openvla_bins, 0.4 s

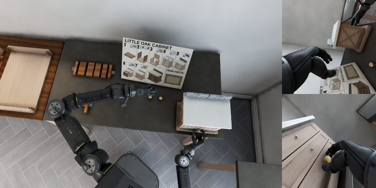R 349 225 1142, 9 -94 33, 100 8 -2, 29, tips 12 18 104, 20 60 105, 5 60 105, -8 34 55, -18 33 50. L 49 -24 1034, 46 -26 85, -89 -17 43, 28, tips 13 -19 104, 20 -59 105, 5 -60 106, -8 -34 55, -18 -33 50. Base. Camera 2087, 1 -33 -94

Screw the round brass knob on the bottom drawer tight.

129 129 128 124 177 111 66 128 128 128 128 128 128 128 127 128 128 128 128 128 127 129 128 128 128 128 128 128 88 128 128 128 128 128 128 128 128 128 128 128 128 128 128 128 128 128 128
